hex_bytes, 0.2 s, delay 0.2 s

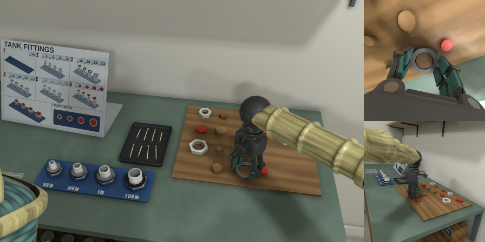R 192 830 695, 0 100 0, 66 0 -75, 60. Base. Camera 869, -1 67 74, 100 1 0

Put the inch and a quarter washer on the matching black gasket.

67D6DA77980A8036FC850800800800
